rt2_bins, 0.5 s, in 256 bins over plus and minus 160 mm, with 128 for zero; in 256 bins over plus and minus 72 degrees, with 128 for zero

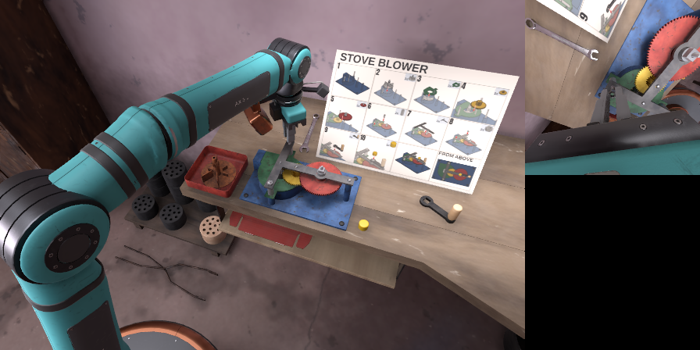R 772 22 921, 0 0 -100, -52 -86 0, 12. Camera 235 -382 1583, 45 44 -77, 63 -78 -7

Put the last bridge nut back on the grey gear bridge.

0 127 128 117 128 128 128 255
